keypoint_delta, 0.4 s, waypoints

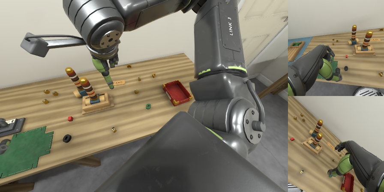R -126 256 277, 1 100 0, -42 1 91, 80, tips 15 -1 124, 24 94 126, 6 94 126, -10 40 66, -21 39 60. L -383 312 97, 29 92 26, 66 1 -75, 29, tips 16 -16 107, 16 -77 108, 6 -44 74, -10 -40 66, -21 -39 59. Base. Head -41 53. Camera 547, 0 80 60, 100 0 0

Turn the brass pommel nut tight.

done
